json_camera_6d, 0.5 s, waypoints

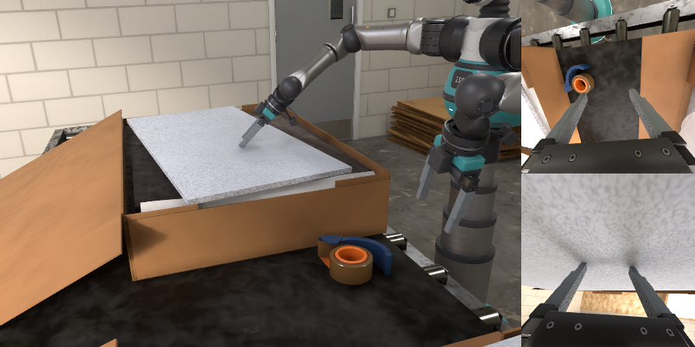R -54 -111 1482, -65 69 32, -7 36 -93, 80. L 318 64 812, -4 79 61, 28 60 -75, 80. Camera 647, -4 -93 -36
{"right": {"position": [-0.054, -0.111, 1.482], "rotation": [0.758, 0.626, 0.185, -0.073, 0.362, -0.929], "gripper": 0.080}, "left": {"position": [0.318, 0.064, 0.812], "rotation": [0.960, -0.139, 0.244, 0.278, 0.600, -0.750], "gripper": 0.080}}

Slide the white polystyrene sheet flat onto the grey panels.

{"right": {"position": [-0.058, -0.104, 1.472], "rotation": [0.747, 0.657, 0.097, -0.206, 0.368, -0.907], "gripper": 0.080}, "left": {"position": [0.318, 0.064, 0.812], "rotation": [0.960, -0.139, 0.244, 0.278, 0.600, -0.751], "gripper": 0.080}}
